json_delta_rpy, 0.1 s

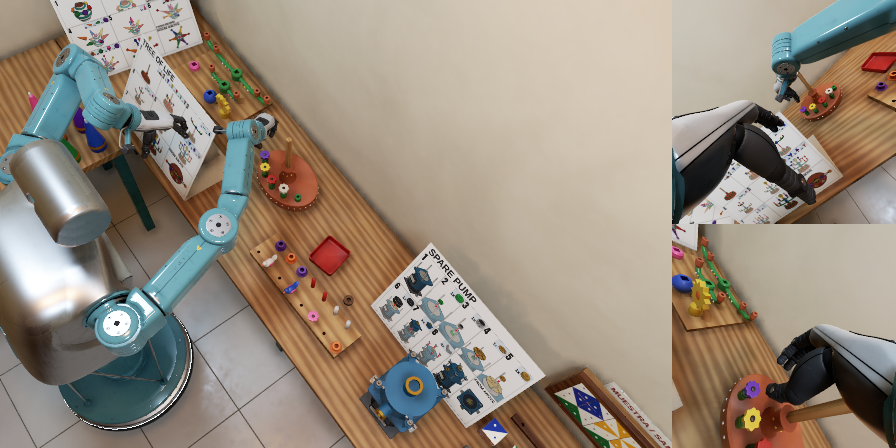R 698 100 172, 9 4 -100, 90 41 10, 34, tips 15 22 124, 21 71 125, 4 72 126. L 421 141 321, 0 0 -100, -100 0 0, 96, tips 15 12 123, 21 -106 124, 4 -106 125. Base. Camera 172 -709 1532, 35 30 -89, 78 -61 10

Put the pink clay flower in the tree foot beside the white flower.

{"right": {"position": {"x": -0.8, "y": -2.4, "z": 22.7}, "grip": 0.36}}
